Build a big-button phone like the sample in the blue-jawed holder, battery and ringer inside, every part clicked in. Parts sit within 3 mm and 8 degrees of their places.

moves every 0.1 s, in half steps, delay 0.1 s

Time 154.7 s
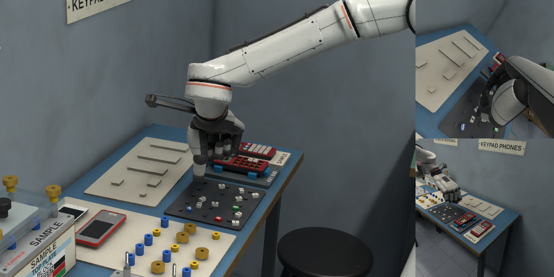C523 R506663591497600501512500599000t525553655i526578658m509562594r486557583l469558575e602556546

R543494545504444505500
R543496542502444506500m500500499r499502499
R542498543501446504500
R539500540501452504500
R534502534500458506500
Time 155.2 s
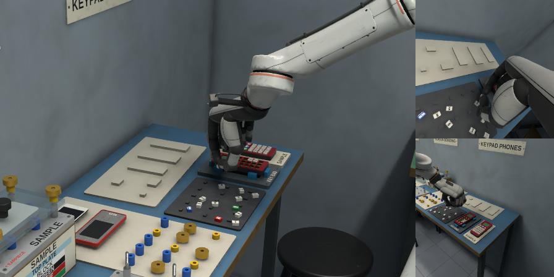C523 R517662603494600499459499591000t525553655i526578658m509563592r486560582l469559574e624548547

R529502531498464504500
R522500526500472503500
R515500518500480503500
R514500514501484502500
R514500514501484502500
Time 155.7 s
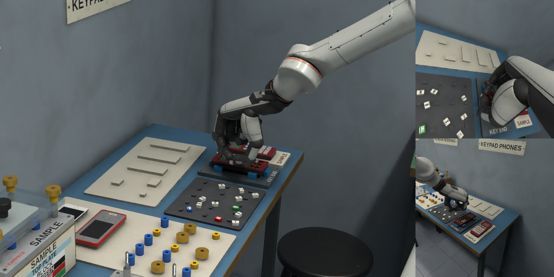C523 R523663610492600496432498573000t524553655i526578658m509563592r485560582l469559574e631547547

R514500514500484503500
R514502514500484503500
R514502514500484500500
R514502514500484500500
R513502515498482501500
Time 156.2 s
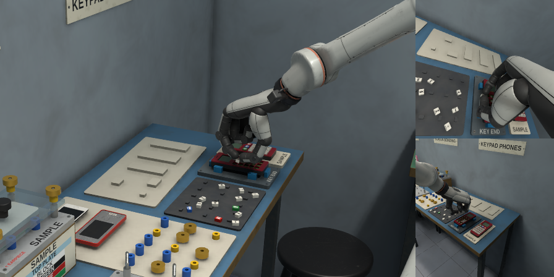C523 R527664613492600495422497563000t524553655i526578658m509563592r485560582l469559574e632547548

R514504514500482503500
R514504514500482503500
R514508514500482500500
R512512514500482500500
R508510509500488503500
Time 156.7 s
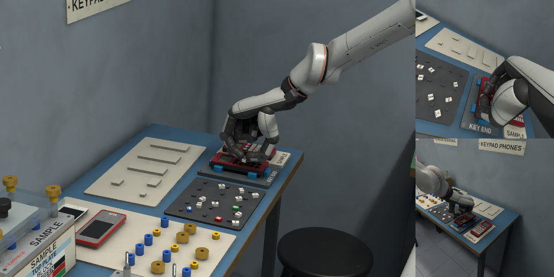C523 R530665617492599493413496549000t524553655i526578658m509563592r485560582l469559574e630548550

hold
R502500499500500500500
R502498499
hold
hold
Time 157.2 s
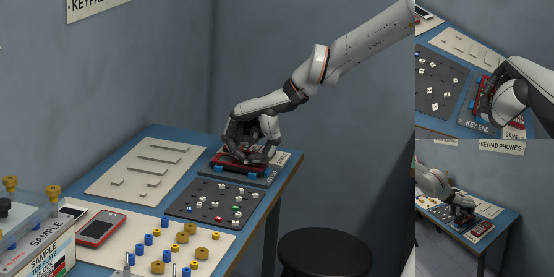C523 R531667618491599492410496544000t524553655i526578658m509563592r485560582l469559574e629548552

R500502497500498500500t500504499i501495497
R499502496500494500500
R500502497
hold
R502504499
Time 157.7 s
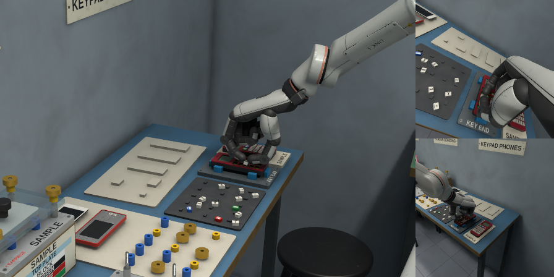C523 R531667618492599492409496542000t524553655i526578657m509563591r485560582l469559574e629548553

R502504499
R503504500
hold
R502500499507500496500
R500502497513500494500
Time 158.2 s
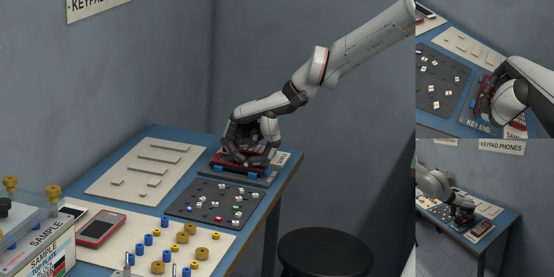C523 R531668618492599492409496542000t524553655i526578657m509563591r485560582l469559574e629548553

R500500497510500497500
R502498499504500499500
hold
hold
hold
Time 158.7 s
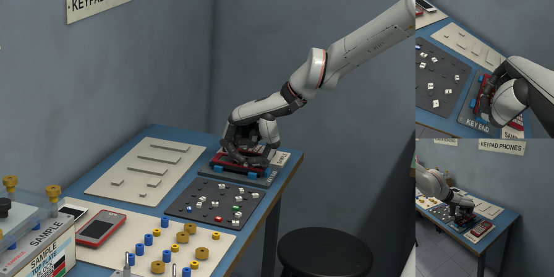C523 R531669618495600499409496542000t524553655i526578657m509563591r485560582l469559574e629548551

hold
hold
R502500496
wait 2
Ri501497498
R502498499t500501499i500499499
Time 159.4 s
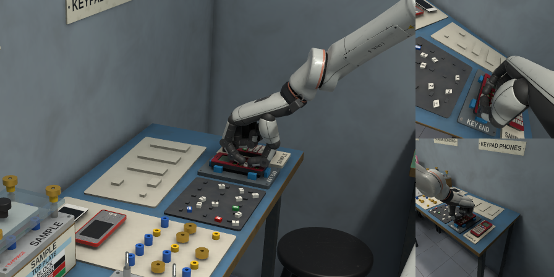C523 R531669618495600499409495542000t524553655i526578657m509563591r485560582l469559574e629548551

Rt500499500i500501500
Rt500498500
Rt500497500i500502500
Rt500495500i499505500m500499503r500499502l500499502
Rt500497500m500499508r500501505l501498505
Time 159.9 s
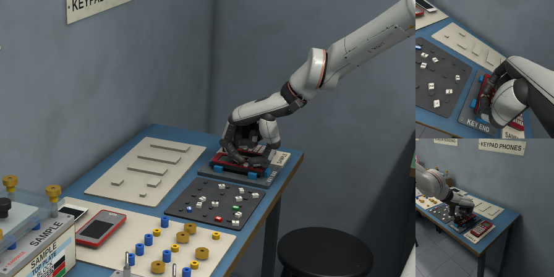C523 R531669618495600499409496542000t524551655i526580657m509563592r485560582l469559574e629548551

Rt501499500m500500509r500498508l500499505
Rm499500507l500500504
Rm499499505r500499503l500500504
R502496499m500500503r500500503l501500502
R503492497500500494500m500500503l501500502
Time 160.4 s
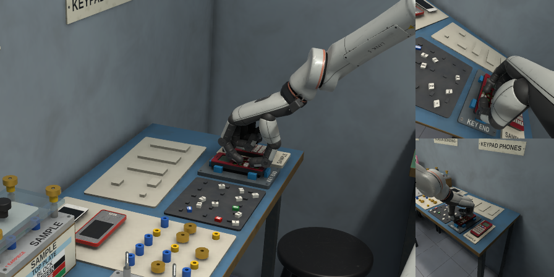C523 R531668618495600499409495542002t525549655i525585657m509561603r486559590l469557582e630548551

R506490498501500489500m500501503l501500502
R514492501r500499502
R523498502502500496500l501499501
R518504500502500499500l501499501
R507508499
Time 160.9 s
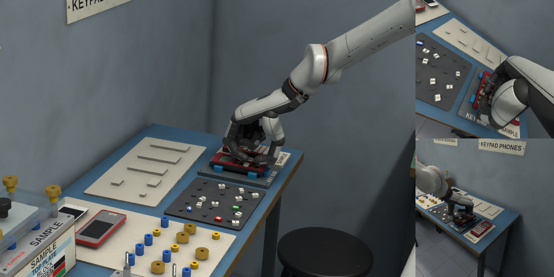C523 R535667618500600500409500542003t525549655i525585657m509562605r486557593l470556584e631548550

R503510500
R502512499
hold
hold
R503498497
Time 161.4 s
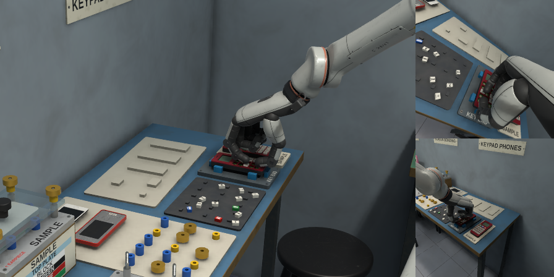C523 R534669618500600500409499542002t525549655i526583656m509562605r486557594l470556584e631548550

R504490499
R503490500
hold
hold
R502498499
R500496497500502500500
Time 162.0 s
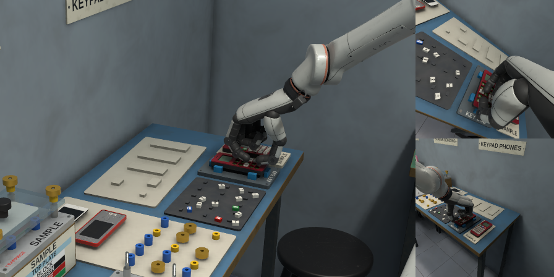C523 R535667618500600500409500541003t525549655i525584657m509562605r486557594l470556584e631548550

R501490492500508500500
R501484486500516500500
R502486480500520500500i501500499m499500500
R500494479500520500500
R500496482500522500500
